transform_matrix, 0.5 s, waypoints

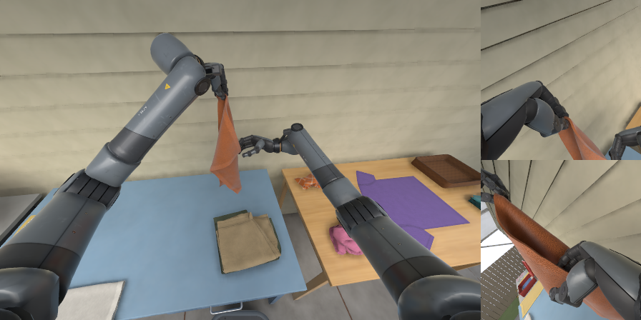R 649 -6 1260, -52 83 -20, 85 53 -1, 38, tips 17 19 123, 26 74 125, 6 74 124, -15 75 121. L 696 58 1479, 33 -27 -91, -90 21 -39, 0, tips 15 -36 124, 24 -50 125, 6 -50 125, -13 -48 121. Base. Head 0 43. Camera 133 0 1687, 73 0 -68, 0 -100 0
right matrix: -0.096 0.849 -0.520 0.649 0.174 0.529 0.831 -0.006 0.980 -0.011 -0.198 1.260; gripper: 0.038; thumb: 0.017 0.019 0.123; index: 0.026 0.074 0.125; middle: 0.006 0.074 0.124; ring: -0.015 0.075 0.121
left matrix: -0.294 -0.898 0.327 0.696 -0.941 0.211 -0.265 0.058 0.169 -0.386 -0.907 1.479; gripper: 0.000; thumb: 0.015 -0.036 0.124; index: 0.024 -0.050 0.125; middle: 0.006 -0.050 0.125; ring: -0.013 -0.048 0.121
base: 0.000 0.000 0.000
head: 0.000 0.750

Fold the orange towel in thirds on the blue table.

right matrix: -0.097 0.846 -0.525 0.642 0.174 0.534 0.828 -0.005 0.980 -0.011 -0.199 1.259; thumb: 0.017 0.020 0.124; middle: 0.006 0.075 0.124; ring: -0.015 0.074 0.121
left matrix: -0.289 -0.899 0.329 0.695 -0.943 0.207 -0.262 0.057 0.168 -0.386 -0.907 1.479; thumb: 0.021 -0.068 0.110; index: 0.022 -0.031 0.116; middle: 0.006 -0.040 0.120
